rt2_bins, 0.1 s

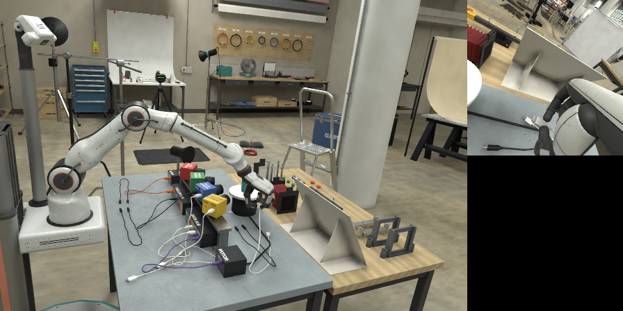R 827 -155 133, 0 0 -100, 94 -34 0, 2, tips 25 50 154, 26 82 157, 9 64 89, -14 61 80, -31 60 72. Base. Camera 141 -1392 836, 38 87 -31, 92 -38 8

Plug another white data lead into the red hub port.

0 128 128 143 128 128 128 255 128 128 128 128 128 128 128 128 128 128 128 128 128 128 128 128 128 128
